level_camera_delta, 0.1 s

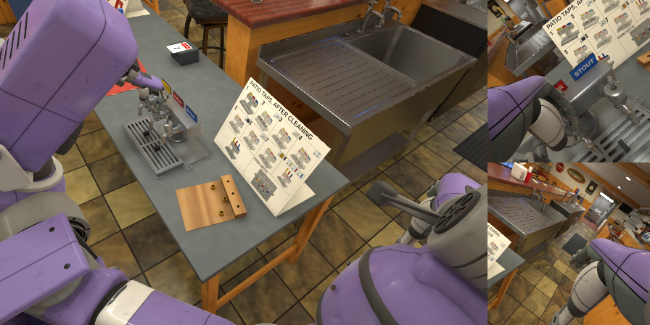R 283 336 209, 12 97 19, 68 -22 70, 96, tips 15 -12 123, 21 106 124, 4 106 125, -12 107 122. L -247 672 833, 1 100 -3, -89 0 -45, 23, tips 15 -27 124, 24 -64 125, 6 -65 125, -11 -43 56. Base. Camera 857, 8 75 66, 99 -10 0

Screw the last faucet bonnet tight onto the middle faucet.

R500500501500500500500 L501501501499547499485t502474491i498515495m500510496r500500500 B500500500
